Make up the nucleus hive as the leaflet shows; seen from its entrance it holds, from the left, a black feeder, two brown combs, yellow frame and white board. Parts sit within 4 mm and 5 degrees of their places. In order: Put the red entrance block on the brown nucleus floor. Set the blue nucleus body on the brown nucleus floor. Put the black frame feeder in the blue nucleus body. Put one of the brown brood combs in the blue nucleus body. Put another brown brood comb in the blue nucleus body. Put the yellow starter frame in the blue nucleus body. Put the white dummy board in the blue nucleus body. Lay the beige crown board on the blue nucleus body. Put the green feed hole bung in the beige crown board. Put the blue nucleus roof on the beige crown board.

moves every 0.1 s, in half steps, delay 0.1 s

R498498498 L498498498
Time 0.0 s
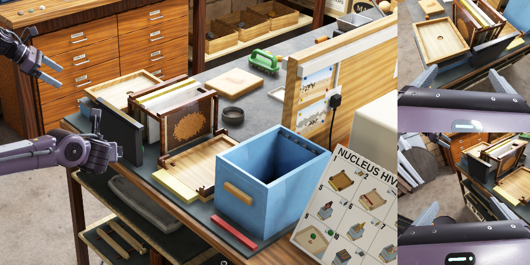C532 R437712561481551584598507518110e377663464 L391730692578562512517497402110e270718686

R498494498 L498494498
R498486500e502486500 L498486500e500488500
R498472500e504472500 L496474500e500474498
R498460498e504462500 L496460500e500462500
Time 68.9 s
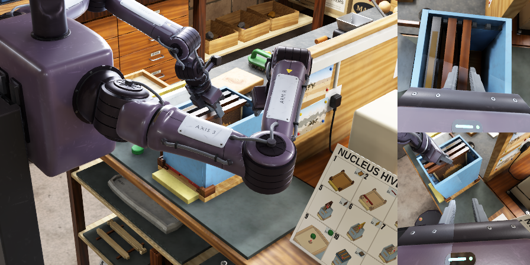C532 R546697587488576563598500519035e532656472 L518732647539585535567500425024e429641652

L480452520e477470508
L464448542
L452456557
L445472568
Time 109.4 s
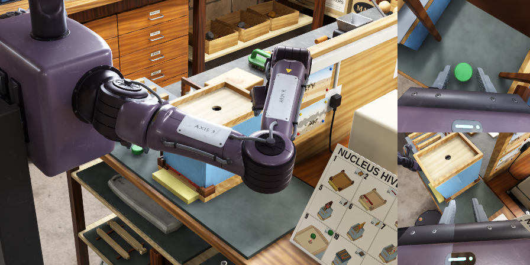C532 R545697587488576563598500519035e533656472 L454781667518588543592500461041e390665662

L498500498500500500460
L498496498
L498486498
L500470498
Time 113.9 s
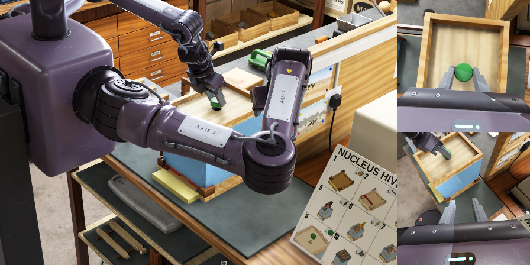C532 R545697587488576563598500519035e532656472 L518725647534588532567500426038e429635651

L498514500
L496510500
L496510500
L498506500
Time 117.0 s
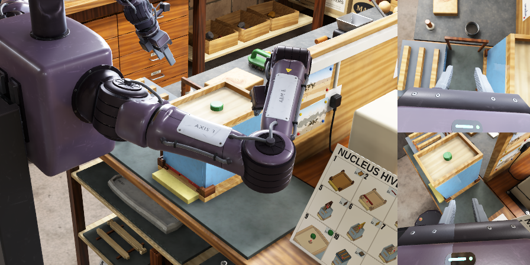C532 R545697587488576563598500519035e532656472 L474712696537587532566500425046e375636660

L440528564
L444540558
L449556553502502500500
L455566551502502498500
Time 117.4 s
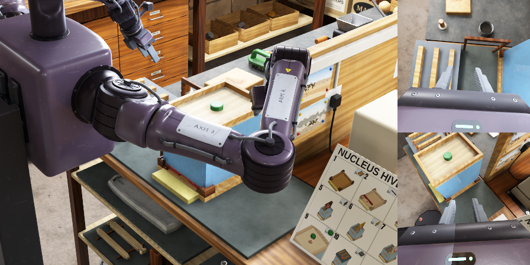C532 R545697587488576563598500519035e533656472 L460722712538587533565500424046e368641659

L455574547
L456576545
L456580543
L458580542502500498500
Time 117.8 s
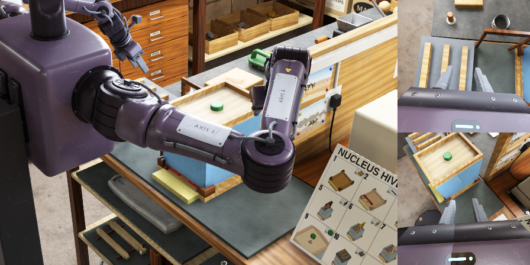C532 R545697587488576563598500519035e533656472 L452737722539586533565500424046e368646660

L460576542
L464568538e527540507
L475550527
L481530514
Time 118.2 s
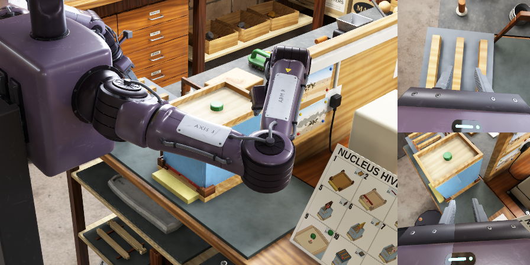C532 R545697587488576563598500519035e533657472 L443755731539586533565500424046e372653661

L492510505
hold
hold
hold
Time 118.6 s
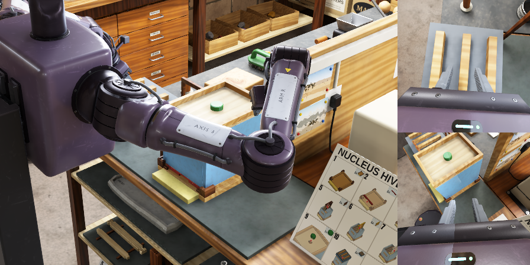C532 R545697587488576563598500519035e532657472 L442756732539586533565500424046e373654661

hold
hold
L500498496
hold
L500496496
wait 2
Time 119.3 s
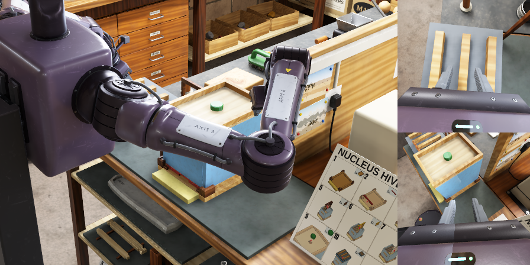C532 R545697587488576563598500519035e533657472 L442756732539586533565500424046e373654661

hold
L500504498
L500512496502502500500
L502522496
L502528496
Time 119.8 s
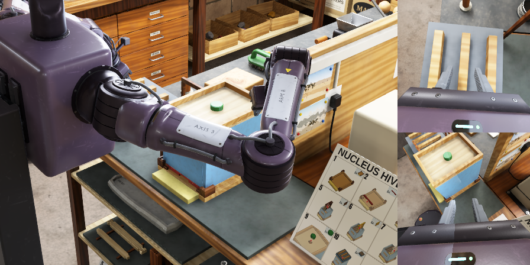C532 R545697587488576563598500519035e533657472 L443760732540586533564500423046e374656661

L502530496
L500528498
L500524498
L500518496
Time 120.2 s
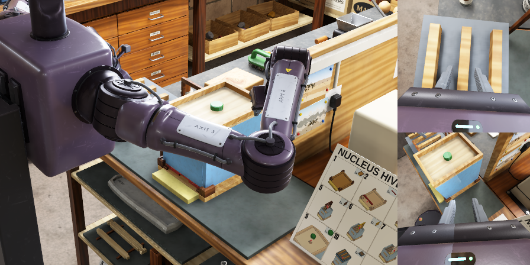C532 R545697587488576563598500519035e533657472 L443766732540586533564500423046e378659661

L498514496500500500500
L500506498
L500502498
hold
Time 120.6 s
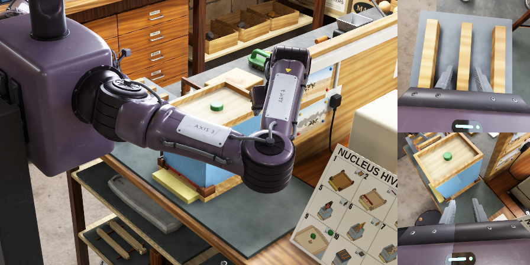C532 R545697587488576563598500519035e532657472 L443768732540586533564500423046e379661661

hold
L498498496500500500460
L498498496500500500460
L500496496500500500460
L500496498
L500498498500500500463
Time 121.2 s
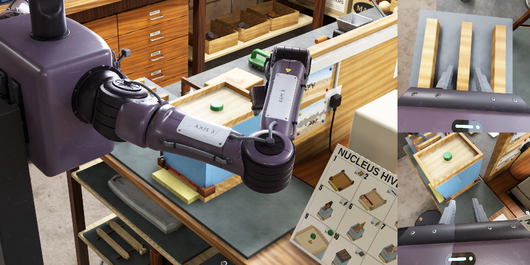C532 R545697587488576563598500519035e532657472 L443768732540586533564500423030e379661661

hold
L500496496
L500484496
L500466496
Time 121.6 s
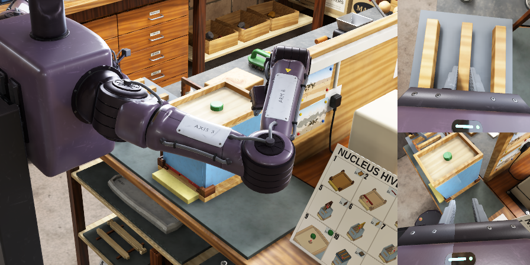C532 R545697587488576563598500519035e533657472 L443768732539586533564500423024e378660661

L500432500
L500404498
L499386494
L499380494
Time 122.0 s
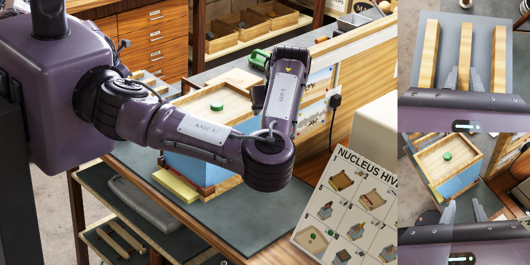C532 R545697587488576563598500519035e532656472 L443751732539586532564500423024e370652660

L502380498
L504384500
L502384500
L502384498502498498500e487472493
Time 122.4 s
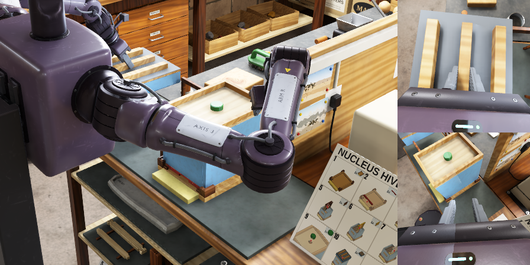C532 R545697587488576563598500519035e532657472 L442731732539586532564500423024e363647658

L505388493e496472496
L511394485
L519410474
L532426463
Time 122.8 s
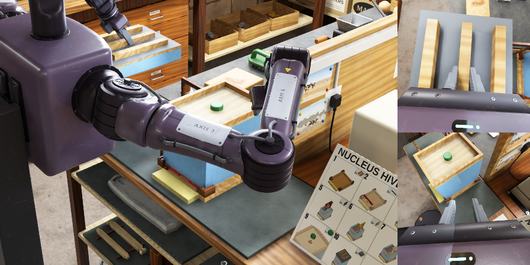C532 R545697587488576563598500519035e532656472 L444707730539586533565500424024e361642657

L545448449
L556464436
L565478425
L570486416
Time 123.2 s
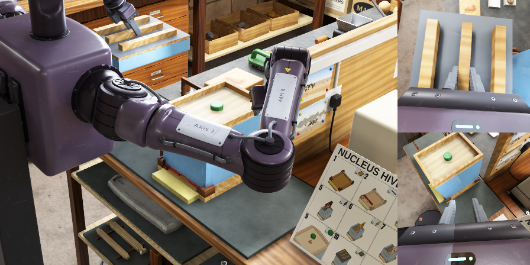C532 R545697587488576563598500519035e532656472 L454700719539586533565500424024e363640657

L572490414e539482512
L570494415e545478511
L570492416e554480513
L568492415500500500500e562482512
